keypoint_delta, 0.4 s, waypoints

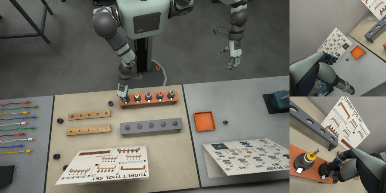R -121 941 337, 0 100 0, -31 0 -95, 27, tips 13 19 104, 20 58 105, 5 60 105, -8 36 47. L 413 732 461, 0 100 0, -23 0 97, 81, tips 13 10 103, 18 -89 104, 3 -89 105, -11 -90 102. Base. Camera 1087, 0 94 34, 100 0 0

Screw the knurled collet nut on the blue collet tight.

R502500499510500475485499527t501511498i499495499m500494499r500499501 L501500501500501499500500499 B500500500
